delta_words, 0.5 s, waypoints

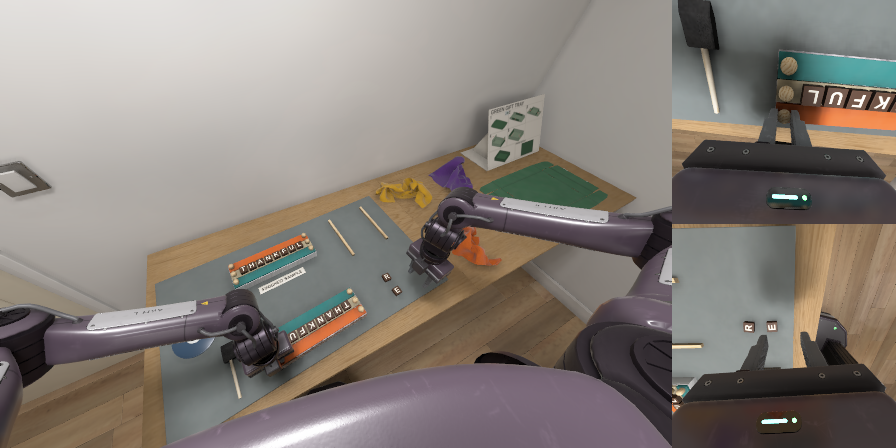R 247 631 322, 0 100 0, 55 0 -83, 47. L -162 718 118, 0 100 0, 87 0 50, 18. Base. Head -14 50. Camera 1578, 0 77 64, 100 0 0

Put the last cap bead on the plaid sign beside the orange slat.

R right 0 tipaway 0 L right 0 tipaway 0 open 15 B500500500
